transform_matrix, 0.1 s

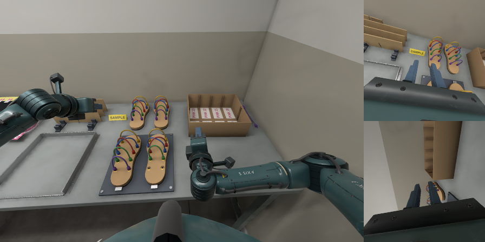R 477 -95 156, 98 -12 -14, -17 -19 -97, 21. L 591 306 216, 80 -7 -60, -5 -100 5, 31. Base. Camera 113 -6 540, 75 -5 -66, -7 -100 0
right matrix: -0.093 -0.166 0.982 0.477 -0.975 -0.186 -0.124 -0.095 0.203 -0.968 -0.145 0.156; gripper: 0.021
left matrix: 0.603 -0.049 0.796 0.591 0.012 -0.997 -0.071 0.306 0.798 0.052 -0.601 0.216; gripper: 0.031
base: 0.000 0.000 0.000

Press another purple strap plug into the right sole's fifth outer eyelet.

right matrix: -0.267 -0.080 0.960 0.495 -0.957 0.141 -0.255 -0.133 -0.115 -0.987 -0.114 0.160
left matrix: 0.603 -0.049 0.796 0.591 0.011 -0.997 -0.070 0.306 0.798 0.051 -0.601 0.217
